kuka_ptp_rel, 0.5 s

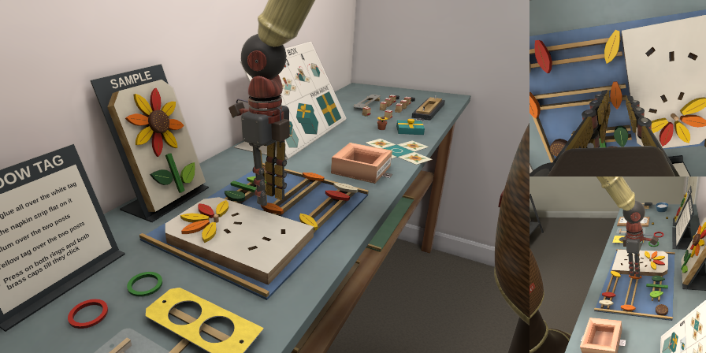R joints -25 41 24 85 -1 30 -157, 585 254 62, 0 -1 -100, -5 100 -1, 30. Torso joints 327. Camera 68 814 465, 62 -66 -43, -74 -68 -3

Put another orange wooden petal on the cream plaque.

PTP_REL {A1 0.32, A2 1.86, A3 0.17, A4 -1.35, A5 -0.10, A6 -0.55, A7 -1.20}
